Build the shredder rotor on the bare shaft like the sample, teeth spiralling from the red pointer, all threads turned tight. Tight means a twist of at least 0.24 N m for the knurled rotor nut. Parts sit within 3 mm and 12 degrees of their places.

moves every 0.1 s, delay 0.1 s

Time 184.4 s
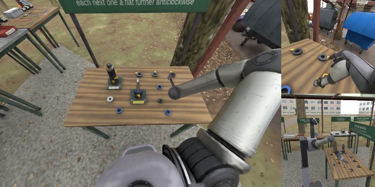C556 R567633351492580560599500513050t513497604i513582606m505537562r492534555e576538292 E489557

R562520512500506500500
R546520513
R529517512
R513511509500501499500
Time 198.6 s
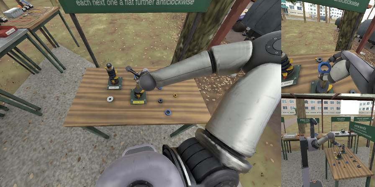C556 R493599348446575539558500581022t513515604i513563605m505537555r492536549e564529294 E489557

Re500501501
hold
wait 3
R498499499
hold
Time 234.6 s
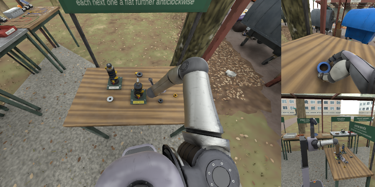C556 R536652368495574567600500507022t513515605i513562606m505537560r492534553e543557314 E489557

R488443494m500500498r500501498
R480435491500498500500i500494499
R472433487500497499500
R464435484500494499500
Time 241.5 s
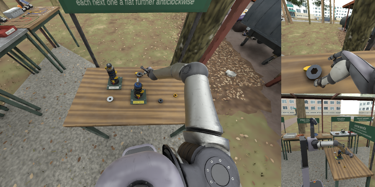C556 R504642400441572536552500586049t512497605i512581606m505536562r492534555e546563315 E489557

R482520508t500501500i501500500
R479524510t501506501i501497501
R480523510t500501500i500499500
R483518508t500504500i500497500
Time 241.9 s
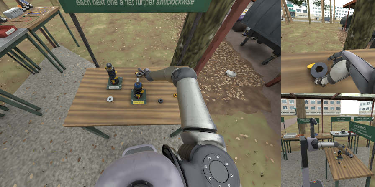C556 R498650404440572536552500586043t513502605i513578606m505536562r492534555e538572316 E489557

R490510504t500500499i500501499
R495504501t500503500i500499499
Rt500503500i500498499
Rt500504500i500496500
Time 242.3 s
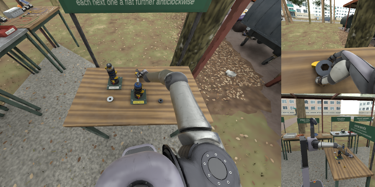C556 R495653405440572536552500586040t513504605i513576605m505536562r492534555e534576316 E489557

Ri500495500
Rt500503500i500494500
Rt500503500i500495500
Rt500502500i500497500
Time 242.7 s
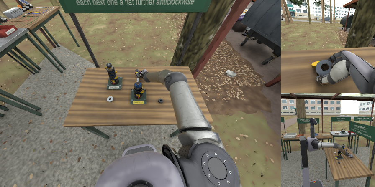C556 R495653405440572536552500586035t513506605i513572605m505536562r492534555e534576316 E489557

Rt500509500i501491500m500500499r500500499
Rt500516499i501485499m500500497r500500497
Rt500518498i501483498
R500497499t500519498i501482498m500500497
R500489499m500500497r500500498
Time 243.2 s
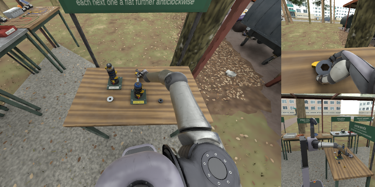C556 R495653405440572536552500586033t513508605i513570605m505537559r492534552e534576316 E489557

R500477497t501518498r500500498
R499460492m500500497r500500498
R499447485
R499440476501501501500m500500498r500500498
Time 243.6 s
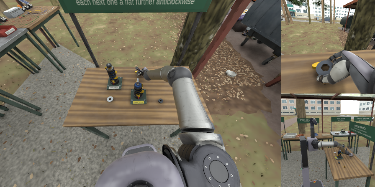C556 R495644404441572536552500586033t512508605i512570605m505537556r492534550e536569316 E489557

R499439467
R498442458t503518498m500501498r500501498e524441481
R498445451501500501500e525445476
R498448447e523448472
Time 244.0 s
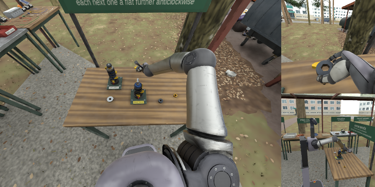C556 R495622390440571537553500585033t512508605i512570605m505537553r492535548e545543310 E489557

R497450445500500501500e519451469
R497453443r500501499
R496456441500499500500
R497461440500497499500
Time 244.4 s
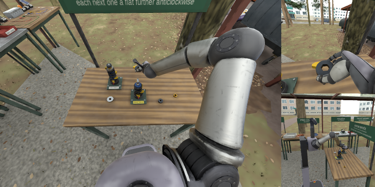C556 R494605371439570538553500585033t513508605i512570605m505538553r492536547e551527298 E489557

R497468441499496499500
R497479448499495498500
R497491458499495498500
R498503472499496499500
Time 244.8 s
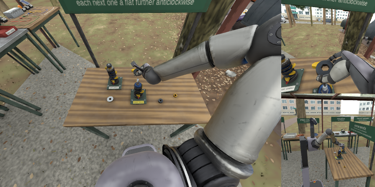C556 R493597355439571535549499587033t513508605i512570605m505538553r492536547e555519289 E489557

R498510484
R499509492
hold
hold
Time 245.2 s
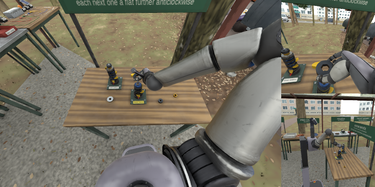C556 R493600349438572532547500588033t513508605i512570605m505538553r492536547e557519288 E489557

hold
R499499499
hold
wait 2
R499500499
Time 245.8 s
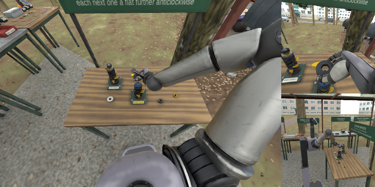C556 R493600349438572532546500589033t513508605i512570605m505538553r492536547e557519288 E489557

hold
hold
hold
R498505500500498500500
R498512501500497500500t501518498
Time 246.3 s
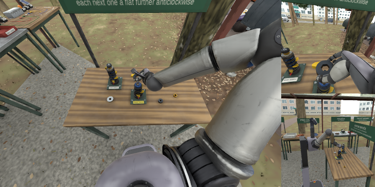C556 R493601349438572532546500589033t513508605i512570605m505538553r492536547e557519289 E489557

R498522501
R499529501
R499529500
R499525499
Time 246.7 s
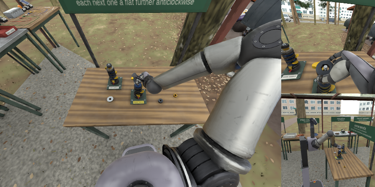C556 R493610349438572531544500590033t512508605i512570605m505538553r492536547e557526295 E489557

R499519498
R499514498t501514499i501486499
R499508499t500505500i500495500
R499504500t500499500i500501500
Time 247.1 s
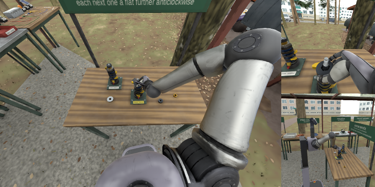C556 R493616349437572531544500590034t512507605i512571605m505538553r492536547e557530299 E489557

Rt500498500i500502500
Rt500497500i500503500
Rt500497500i500504500
Rt501492500i501509500m500499504r500499504
Rm500499506
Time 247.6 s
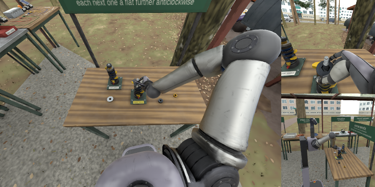C556 R493616349437572531544500590040t512503605i512575605m505538553r492536547e557531299 E489557

Rm500499506r500500505
Rm500500505r500499505
hold
Rm500500502r500499503
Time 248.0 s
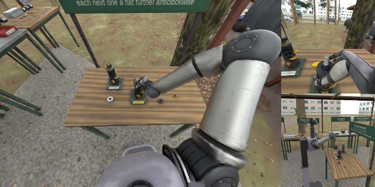C556 R493616349437572531544500590049t513497605i513581605m505536560r492534553e557531300 E489557

hold
Rm500500501
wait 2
R504490496
R509480493t500504500i500496500
R510469489500500499500t500503501
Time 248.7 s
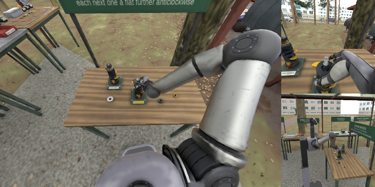C556 R494615349437572531544500590049t513497605i513581605m505536562r492534555e558529297 E489557

R506464487t500509501i500491501m500500498r500500498
R493464487t500501500i500499500m500501500r499500500
R479470489499500499500t500506500i500494500m500500499r500500499
R464480491499498498500t500498499i500503499m500500501r500500501
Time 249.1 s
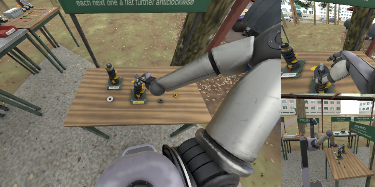C556 R494603345438572531544500590040t513503605i513575606m505537561r491534555e557519288 E489557

R454491491500497499500t500502500i500497500
R449507490500495500500t500497499i500504500
R448523488500494501500
R450540486500493501500
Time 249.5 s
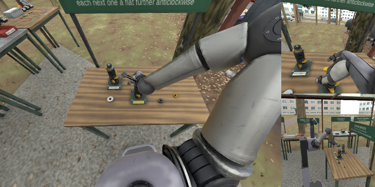C556 R479601342438573528541500591040t513503605i513575606m505537562r492534555e544518292 E489557

R453551486
R457560486500497500500
R460563488
R462562492
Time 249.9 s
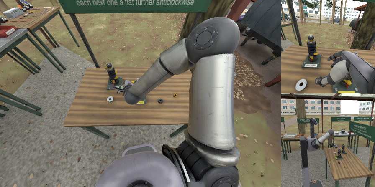C556 R463619337436573524536500593043t513501604i513577606m505537562r492534555e526533304 E489557

R465558497500500500500
R471546500
R478533502
R487518502
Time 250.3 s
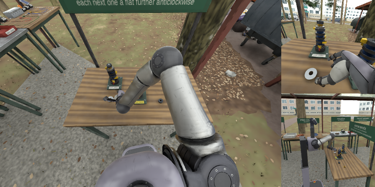C556 R452639336436573524536500593043t513501604i513577606m505537562r492534555e513549309 E489557

hold
hold
hold
hold
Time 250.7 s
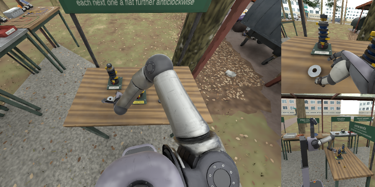C556 R449642337436573524535500593043t513501604i513577606m505537562r492534555e511551309 E489557

hold
hold
R501498500
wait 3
R494506501500501500500t500503500i500497500
R489513504t500505500
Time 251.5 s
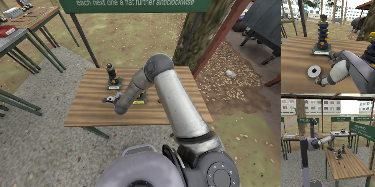C556 R450642337436573524535500593043t513501604i513577606m505537562r492534555e511551309 E489557

R482521506t500502500i500498500
R479525508t500504500i500498500
R480524506t500499500i499500500
R484519505t500504500i500497500
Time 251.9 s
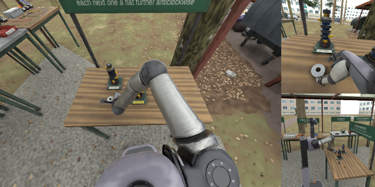C556 R444649340436573525536500593037t513506604i513574606m505537562r492534555e506560309 E489557

R491511503t500504500i500496500
hold
R499501500t500504500i500496500
Rt500504500i500496500
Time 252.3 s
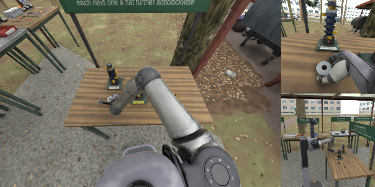C556 R440653341436573525536500593031t513509604i513570606m505537562r492534555e504563309 E489557

Rt500504500i500496500
Rt500499500i500496500
Ri500495500
Rt500501500i500499500
Rt500506500i500495499m500500499r500500499
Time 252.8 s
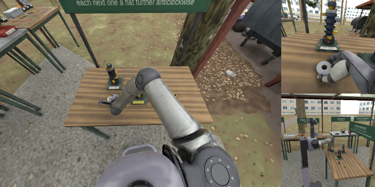C556 R440653341436573525536500593029t513510604i513567606m505537562r492534555e504563309 E489557

Rt500511499i500491499m500500497r500500497
Rt500511499
R500498499t500511499i501490499m500500497
R500489500i501489499m500500497r500500498
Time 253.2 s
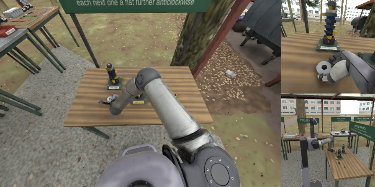C556 R440653341436573525536500593026t513512604i513566605m505537559r492534553e504563309 E489557

R501475500r500500498
R506456502m500500497r500500498
R513441502500499499500
R522433504500497499500m500500498r500500498
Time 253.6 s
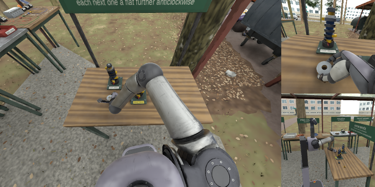C556 R441646341436573525536500593026t513512605i513566606m505537557r492534551e506557308 E489557

R531431506500496500500m500500498
R540435507500496500500
R547439508500496500500m500501498r500501498
R553444509500496500500
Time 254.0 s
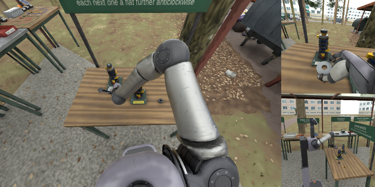C556 R453620344436574522532500595026t513512605i513566606m505537554r492534549e525532304 E489557

R557448509500496500500
R562455508500499500500
R564463507500501500500r500501499
R562475506500504500500
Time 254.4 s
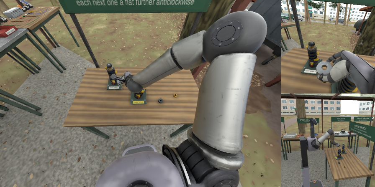C556 R470604347435574520529500596027t513512605i513566606m505538553r492535547e542522296 E489557

R555487504500506500500e547497476
R540499502500506500500e533505488
R525507501500505500500e521508497
R512508501
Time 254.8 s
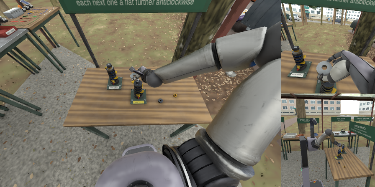C556 R491599349436573524535500594027t513512605i513566606m505538553r492536546e561520287 E489557

hold
hold
hold
hold
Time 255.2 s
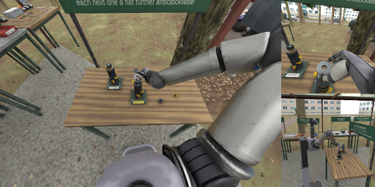C556 R494600349437573525536500593027t513512605i513566606m505538553r492536546e562521287 E489557

R499502500
R499504500
R499506500
R500506500
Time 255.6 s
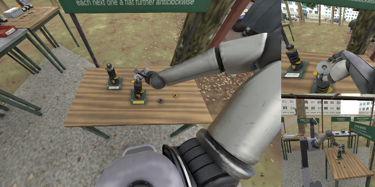C556 R494602349437573525537500593027t513512605i513566606m505538553r492536546e562522288 E489557

R499507499
R499508499
R499509499
R499510499
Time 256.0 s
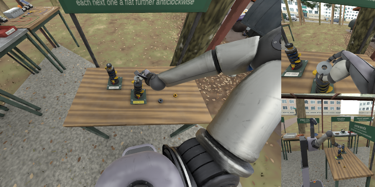C556 R494605349437573525537500593027t513512605i513566606m505538553r492536546e562524291 E489557

R499511499
R499512499
R499511500
R499511499
